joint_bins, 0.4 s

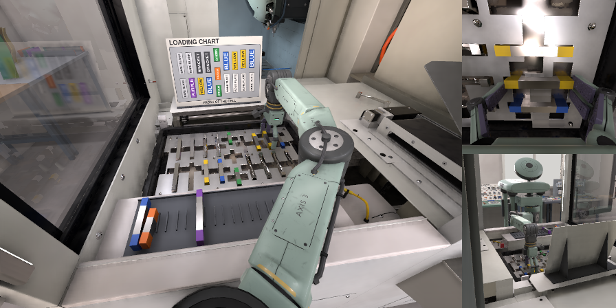R joints 47 102 -97 49 -76 92 -89, 852 -260 69, 0 0 -100, 100 1 0, 109. Torso joints 616. Base. Head -8 41. Camera 239 -12 542, 75 -10 -66, -14 -99 0

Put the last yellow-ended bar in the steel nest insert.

128 127 128 129 128 127 128 212 128 128 128 128 128 128
